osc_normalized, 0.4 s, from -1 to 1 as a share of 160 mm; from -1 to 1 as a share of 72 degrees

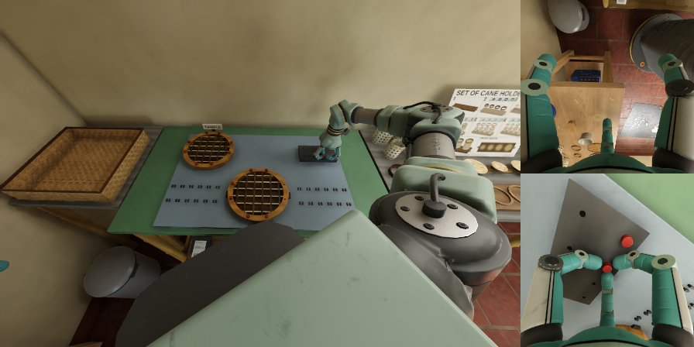R 425 -587 30, 0 0 -100, -85 53 0, 18, tips 0 -17 133, 15 9 133, -15 9 133. L 359 401 317, 0 0 -100, 0 -100 0, 142, tips 0 82 147, 71 -41 147, -71 -41 147. Base. Head -30 53. Camera 89 -38 644, 52 -31 -80, -51 -86 0

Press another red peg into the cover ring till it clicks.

[0.001, 0.003, 0.000, 0.000, 0.000, 0.000, 0.88, 0.000, 0.029, 0.001, -0.026, -0.020, -0.001, 0.022, -0.020, -0.001, 0.000, 0.000, 0.000, 0.000, 0.000, 0.000, -1.00, 0.000, 0.000, 0.000, 0.000, 0.000, 0.000, 0.000, 0.000, 0.000, 0.000, 0.000, 0.000, 0.000, 0.000]
